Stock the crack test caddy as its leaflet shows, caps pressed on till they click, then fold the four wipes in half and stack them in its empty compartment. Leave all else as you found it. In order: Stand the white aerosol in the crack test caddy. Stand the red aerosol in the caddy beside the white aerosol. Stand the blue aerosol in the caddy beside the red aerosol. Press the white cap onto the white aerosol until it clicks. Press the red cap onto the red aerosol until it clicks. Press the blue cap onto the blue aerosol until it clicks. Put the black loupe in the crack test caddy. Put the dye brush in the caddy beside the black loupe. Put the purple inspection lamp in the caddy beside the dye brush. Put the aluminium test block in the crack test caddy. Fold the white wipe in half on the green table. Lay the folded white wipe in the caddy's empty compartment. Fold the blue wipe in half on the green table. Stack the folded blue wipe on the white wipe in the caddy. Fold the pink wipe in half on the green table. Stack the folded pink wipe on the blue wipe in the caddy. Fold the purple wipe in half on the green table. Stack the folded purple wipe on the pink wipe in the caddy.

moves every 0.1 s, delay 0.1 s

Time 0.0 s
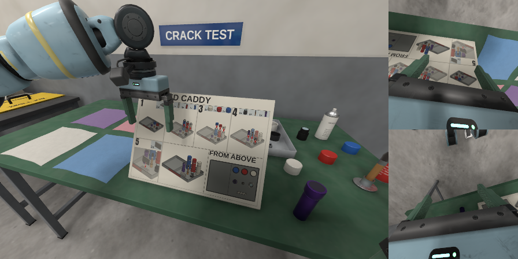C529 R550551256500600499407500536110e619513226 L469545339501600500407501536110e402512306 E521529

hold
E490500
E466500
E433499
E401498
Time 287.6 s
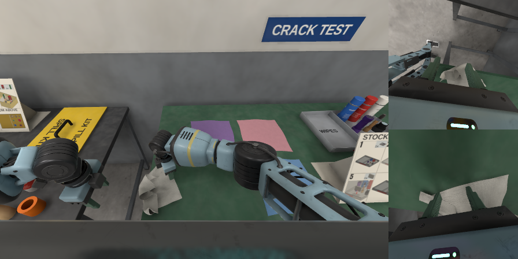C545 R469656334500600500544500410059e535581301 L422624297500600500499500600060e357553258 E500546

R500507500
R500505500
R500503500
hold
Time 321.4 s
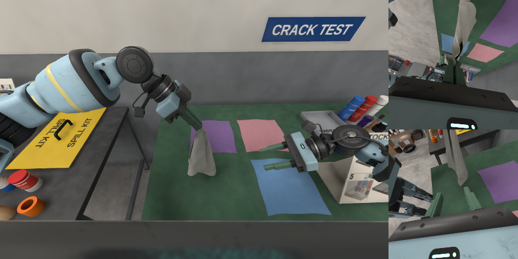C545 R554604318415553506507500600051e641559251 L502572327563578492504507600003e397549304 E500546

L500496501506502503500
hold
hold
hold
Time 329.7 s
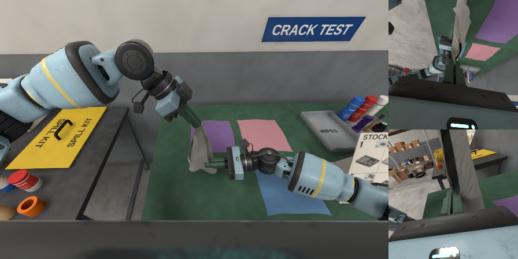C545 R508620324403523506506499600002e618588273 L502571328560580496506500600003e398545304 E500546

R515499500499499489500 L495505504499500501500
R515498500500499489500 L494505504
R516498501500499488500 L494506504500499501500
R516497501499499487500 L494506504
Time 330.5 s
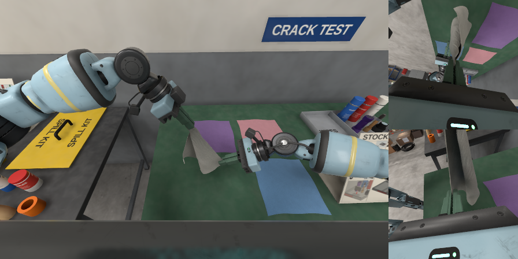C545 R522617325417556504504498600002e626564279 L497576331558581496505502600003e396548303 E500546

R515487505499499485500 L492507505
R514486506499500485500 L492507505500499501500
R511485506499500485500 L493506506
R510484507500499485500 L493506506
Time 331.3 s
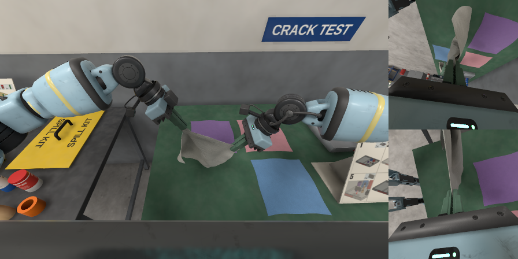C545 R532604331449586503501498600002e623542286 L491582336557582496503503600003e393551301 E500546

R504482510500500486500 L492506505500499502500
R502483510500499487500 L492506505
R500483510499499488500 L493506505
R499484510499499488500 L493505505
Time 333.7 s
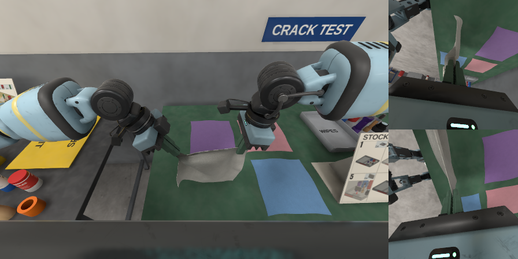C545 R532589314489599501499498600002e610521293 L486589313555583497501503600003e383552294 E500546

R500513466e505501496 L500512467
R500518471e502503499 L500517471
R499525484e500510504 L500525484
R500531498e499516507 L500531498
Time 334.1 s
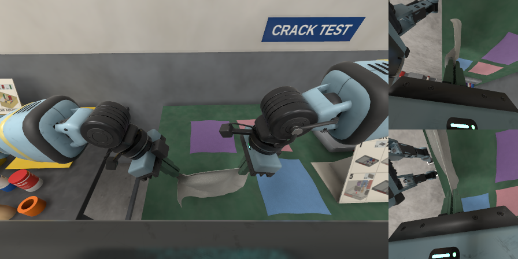C545 R532596302488599501499499600002e612522292 L486595301555583497501503600003e380555292 E500546

R500531512e496517508 L499531512
R500527521e495515508 L499528520
R500525525e494514508 L499525525
R500524526 L499524526
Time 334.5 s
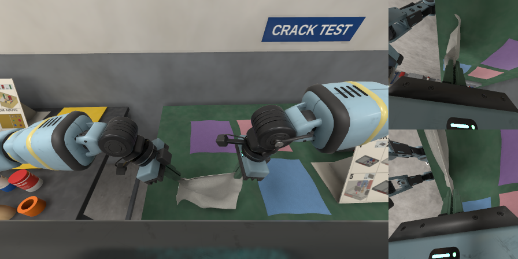C545 R532609307488599500499499600002e611529295 L486608306555583496501504600003e380561290 E500546

R500522527 L499523527
R500523528 L499524527
R500523528 L499523527
R500523527 L499523527
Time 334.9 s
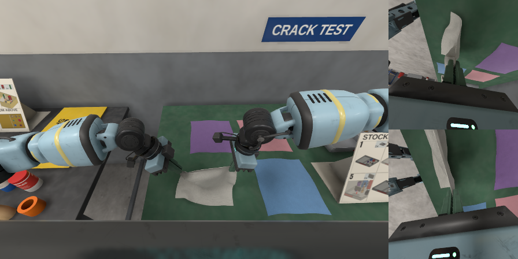C545 R531619319488599500499499600002e607535299 L486618318555583496501504600003e383566292 E500546

R500523526 L499524527
R501524526 L499524526
R500525526e487513508 L499525525e513508506
R500525526 L499526525e514508507
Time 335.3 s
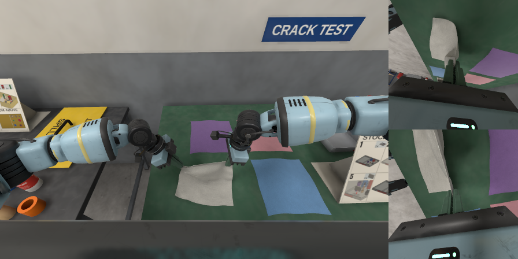C545 R531629330488599500499499600002e603542302 L486629329555583497501503600003e388571293 E500546

R500525525 L499526525
R500526524 L499526525
R501525525 L499525525500500500500
R500525526 L499525524
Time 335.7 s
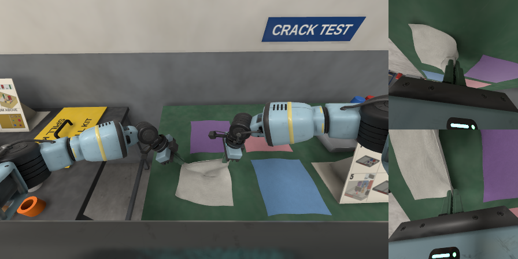C545 R531641340488599500499499600002e597549305 L486640340555583497501503600003e395575296 E500546

R500525525 L498526524500500501500
R500524524 L498525524
R501519519 L499519520
R501513513 L499513514
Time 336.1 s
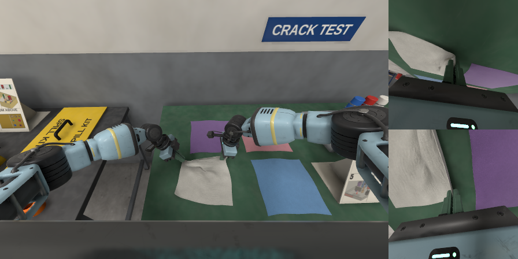C545 R531650350488599500499499600002e590558307 L486650349555583496501504600003e404581298 E500546

R500506508 L498507508
R500502503
hold
hold
R500500503500500500510 L499501504500500501510
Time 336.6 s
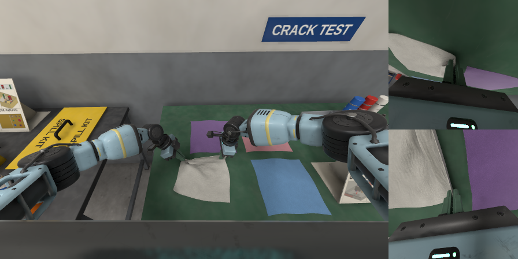C545 R531654353488599501499499600002e587561308 L486653352555583496501504600003e408583298 E500546

R500500505500500500524 L499501506500500500522
R500499506 L499500507500500500500
R499498506500500500531 L500498506500500500511
R499494505 L499495506
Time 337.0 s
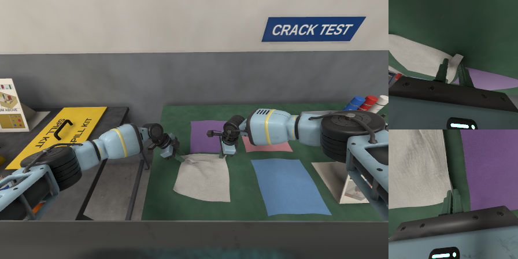C545 R531654355488599501499499600007e586561308 L485654354555583496501504600025e409583299 E500546

R500490504500500500518 L496492506500500500507
R501482504 L491486507
R502477501500501500504 L488482507500500501504
R503480495500505499500 L489483505501503502500e493486504
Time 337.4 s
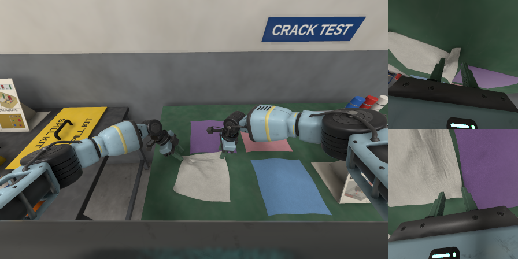C545 R531649357488599501499499600040e586559308 L483650357555583496501504600039e409582299 E500546

R506487487499510499506 L491487502502506504506
R510492478499515499500e517485495 L492489501503510506500
R513493473499518499506 L492489500505514508506
R513494470498518499500 L492488499505515509500
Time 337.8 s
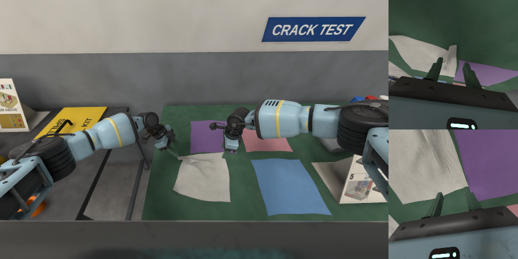C545 R534643352490599502513499599050e592553307 L479644358550586494510501600049e407576301 E500546

R513495468498519498506 L492489498505515509506
R513494469498519498500 L492489499505515509500
R513494469498519499505 L491488499505515510506
R513495469498519498500 L491489499505515510500
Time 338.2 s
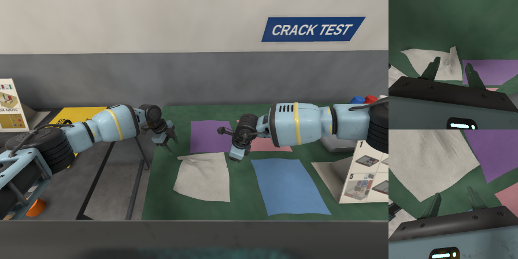C545 R539640339493600502540501592062e602548303 L476639358536593492532496595061e408571304 E500546

R513495469499519498506e516491490 L492488499505516509506
R513494470499519498500 L492488499505516509500
R513494469498519499506 L492488499505515509506
R513494469498519499500 L492488499505515509500
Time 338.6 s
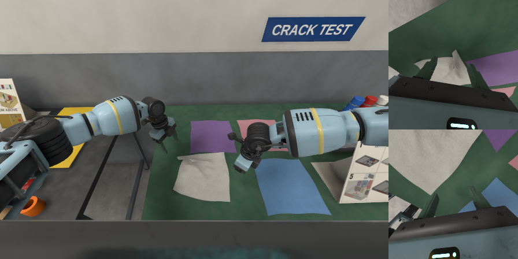C545 R545638325496600503564501577073e609544298 L472634357521598493554495584073e408565306 E500546

R513495469498519498505 L492488500505515509504
R512495471498517498500 L492489500504514509500e502485504
R511496475499515499500 L493490500504512508500
R508497482499511499500e509497492 L495492500503508505500
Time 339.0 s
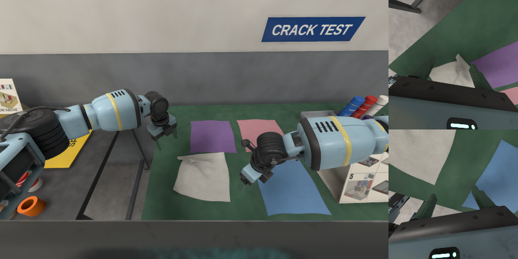C545 R551635312499600501583501556084e617544292 L468629357506600497572498570083e409559307 E500546

R505498488499507499500 L497495500502505503500
L498498501501503502500
R500500498500501500500 L500500500500501501503
hold
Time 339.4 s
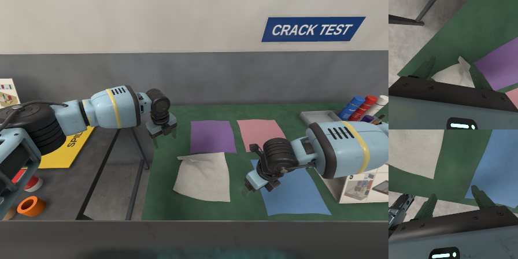C545 R553634306500600500589500546084e620543289 L467627357500600500578500563083e409557308 E500546

R500500500
hold
hold
R497501499500503500500 L504503499500504500493
R492501498500507500500 L508506498500508500480
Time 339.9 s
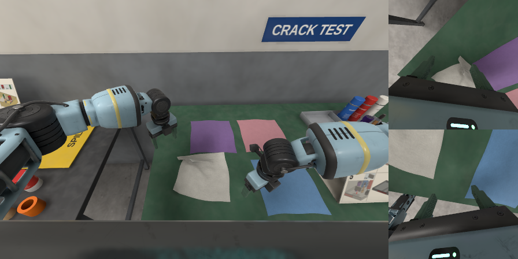C545 R553634306500600500589500546084e620543289 L467627357500600500578500563086e409557308 E500546

R487502497499511500500 L513510496500513500500
R484503496499514500500 L516511496500516500486
R482503495500516500500 L518512496500517500500
R482503495500516500500 L518513496500517500487
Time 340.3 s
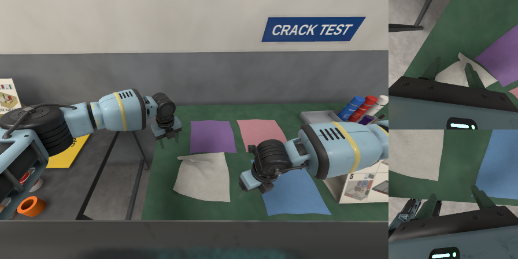C545 R548635305500600500595500532084e616545293 L472630355500600500588500548053e413559309 E500546

R482503495500515500500 L518513495499518500500
R483503496500514500500e486505511 L518513495499518500487
R486502497500512501500e489503508 L518512496500517500500
R490501498500509501500 L518512495500517500493
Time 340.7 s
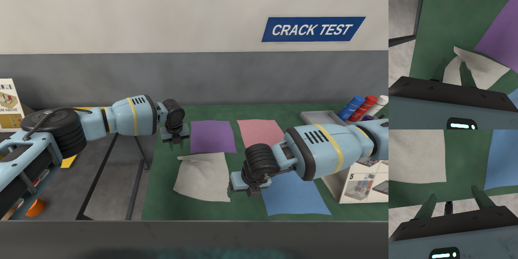C545 R542636303500600500599500512084e610548297 L479635354500600500597501526033e419562310 E500546

L514509496500513500500
R499501499 L510507497500509500500
L505504499500505499500
R500500500
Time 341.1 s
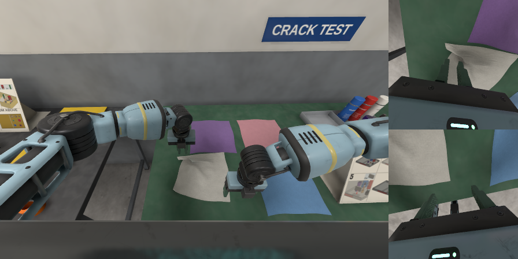C545 R538636302500600500600500501084e608549299 L486640352499600500600501503020e425564310 E500546

L500500500500500500500
L500500500
L499501501500500500496
L497507503
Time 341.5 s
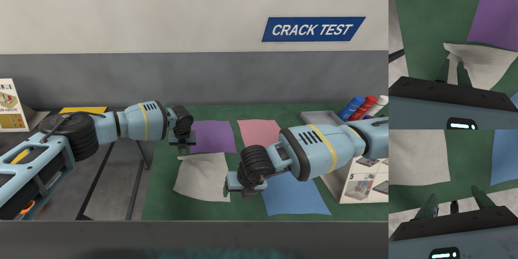C545 R538636302500600500600500501084e608549299 L487640352500600500600500501020e425565310 E500546

L495514504500500500493e503504499
L494520505
L493523508501500500491
L492525508
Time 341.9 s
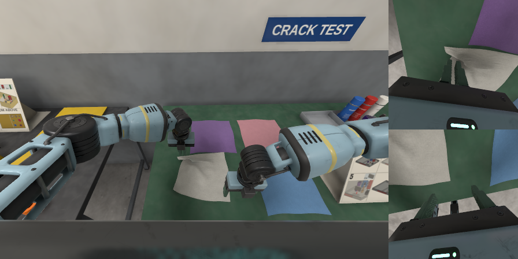C545 R538636302500600500600500501084e608549299 L485646354500600500600500501009e426567310 E500546

L493523507500500500500
L495517505
L498511502
L500507501
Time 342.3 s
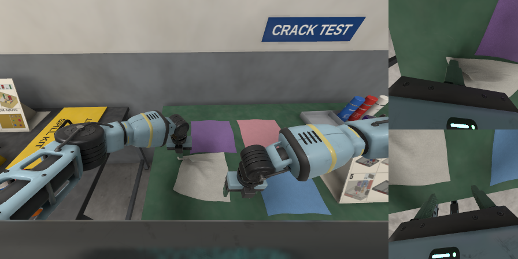C545 R538637302500600500600500501084e608549299 L482655356500600500600500501000e429572308 E500546

L500507501
L499506503
L499503506
L499503509
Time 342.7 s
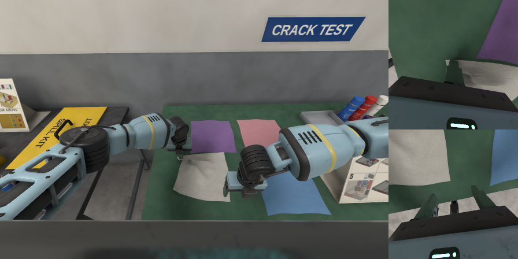C545 R538637302500600500600500501084e608549299 L482658357500600500600500501000e430574308 E500546

L499503512
L499502513
L499502513
L499502513
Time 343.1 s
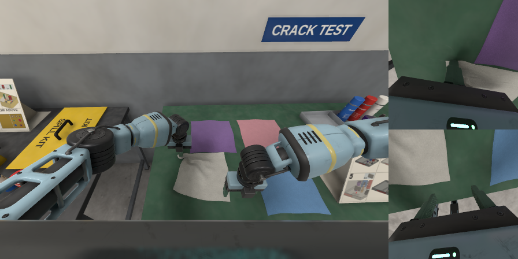C545 R538637302500600500600500501084e608549299 L482658362500600500600500501000e434575308 E500546

L498502514
L498502514
L498502513
L499502513
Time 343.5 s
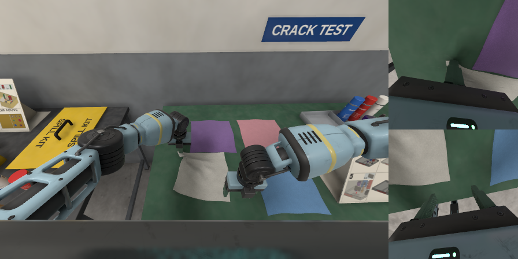C545 R538637302500600500600500501084e608549299 L481658367500600500600500501000e441575307 E500546

L498502513
L498497510
L499491507
L501483504
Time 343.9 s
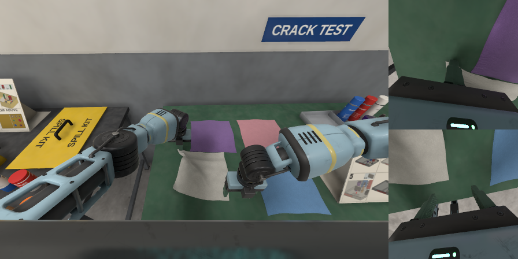C545 R538637302500600500600500501084e608549299 L481658371500600500600500501000e449575306 E500546

L503479499500500500525
L508479493
L513481488500500500540e482486506
L516483486500500500528e486487506
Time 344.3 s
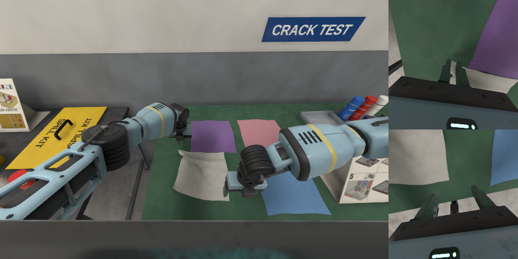C545 R538636302500600500600500501084e608549299 L483650371500600500600500501020e443571308 E500546

L517484486500500500536e491489504
L517485485
L516484486500500500523
L514486488
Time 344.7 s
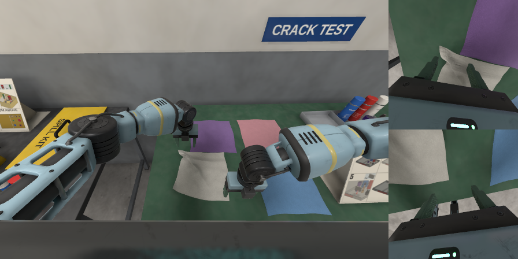C545 R538636302500600500600500501084e608549299 L490643364500600500600500501071e438566310 E500546

L511490491
L507494495
hold
hold
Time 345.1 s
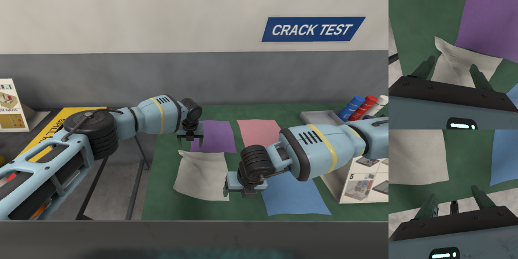C545 R538636302500600500600500501084e608549299 L494638360500600500600500501085e438564311 E500546

hold
R494503502 L503503500
R486506504500501500500 L507507499500501500500
R477509506500502500500 L513511499500502500500
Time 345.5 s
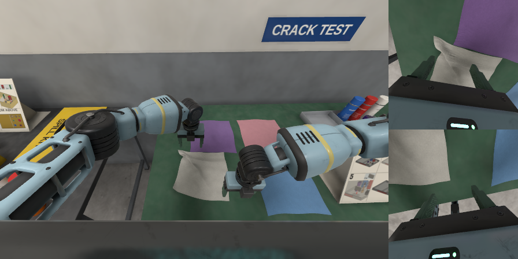C545 R536637303500600500600500501084e607550299 L495639360500600500600500501085e439564311 E500546

R470512508500502500500 L517514499500503500500
R466514509500502500500 L520518498500503500500
R465514509500503500500e464512514 L520520498500503500500
R465516509501503500500e464512512 L517522498500502500500
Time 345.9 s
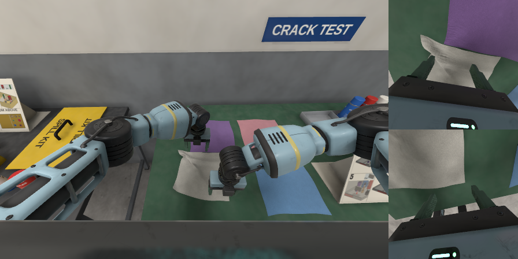C545 R523643306500600499600500498084e595555305 L503645359500600500600500497085e447568309 E500546

R467518509501502500500 L512523499
R471522508 L507522499
R475523507 L504516500
R482521505 L502510501
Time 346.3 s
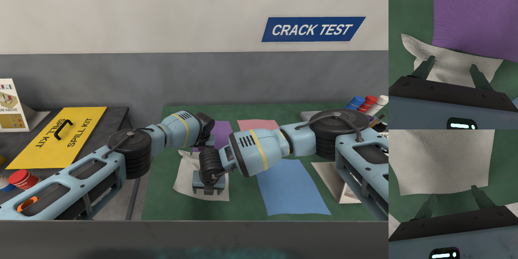C545 R510651310501600500600499495084e580562309 L508655359500600500600500496085e459573304 E500546

R489515503 L501507500
R495510501 L500505500
R498508500 L501505499
R500507500 L500505500
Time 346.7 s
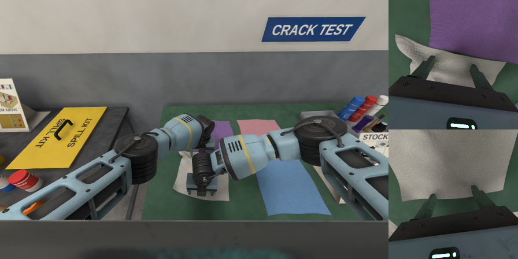C545 R505657311500600500600500495084e574567309 L508658359500600500600500496085e463575302 E500546

R500506500 L500504500
L500504500
hold
hold
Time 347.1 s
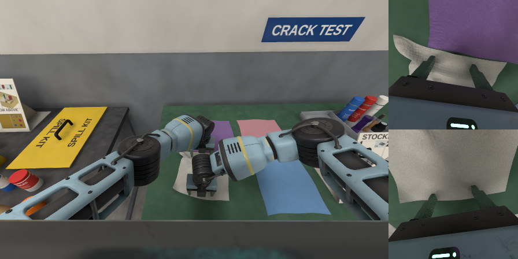C545 R505659311500600501600500495084e573568309 L508658359500600500600500495084e465576302 E500546

R500499500 L500501500
R500497500 L499498500500500501500
R497497501 L498497500
R495498502 L497498501
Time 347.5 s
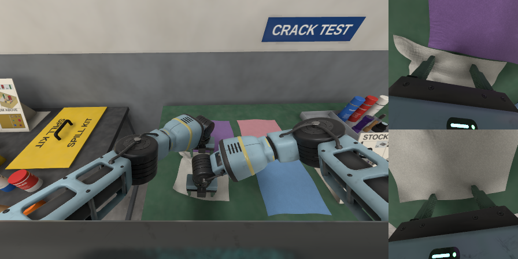C545 R505658310500600500600500496084e574568309 L508658359500600500600500495085e463576302 E500546

R496502501 L497502500
R499505500 L499505499
L500504500
hold
